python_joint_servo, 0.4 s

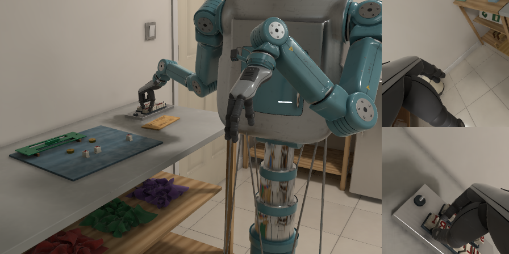R joints -24 13 117 75 34 -64 -26, -217 -690 886, 0 -1 -100, -3 -100 1, 6, tips 15 31 124, 16 60 125, 7 45 63. L joints 47 6 -41 113 10 -115 44, 469 56 1106, 0 0 -100, -100 0 0, 96, tips 15 12 123, 21 -106 124, 4 -106 125. Torso joints 415. Base. Camera 1332 414 1406, -83 -47 -31, -49 87 0
right.servo_j([-0.413, 0.227, 2.047, 1.314, 0.592, -1.121, -0.454])
right.gripper.move(0.006)
right.move_thumb(0.015, 0.031, 0.124)
right.move_index(0.016, 0.060, 0.125)
right.move_middle(0.007, 0.045, 0.063)
left.servo_j([0.824, 0.102, -0.711, 1.980, 0.172, -2.001, 0.776])
left.gripper.move(0.096)
left.move_thumb(0.015, 0.012, 0.123)
left.move_index(0.021, -0.106, 0.124)
left.move_middle(0.004, -0.106, 0.125)
torso.move(0.415)
base.move(0.000, 0.000, 0.000)

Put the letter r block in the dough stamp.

right.servo_j([-0.418, 0.232, 2.048, 1.307, 0.594, -1.130, -0.451])
right.gripper.move(0.008)
right.move_thumb(0.015, 0.030, 0.124)
right.move_index(0.016, 0.061, 0.125)
left.servo_j([0.824, 0.102, -0.711, 1.981, 0.172, -2.002, 0.776])
